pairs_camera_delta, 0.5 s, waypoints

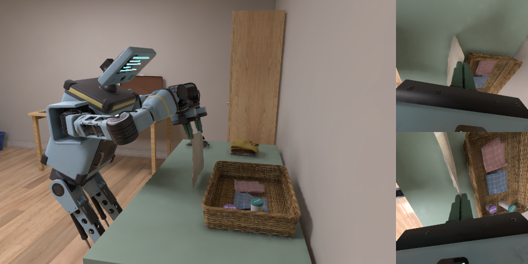R -34 19 1305, 28 91 31, 94 -20 -26, 2. L 11 -5 1538, 24 97 10, 95 -21 -24, 2. Base. Camera 622, 1 -97 -25

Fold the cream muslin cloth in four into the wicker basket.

R: position x=-43 y=+20 z=+14 rotation rx=+0.2 ry=-0.1 rz=+0.2 grip=-2 | L: position x=-44 y=+20 z=+14 grip=-2
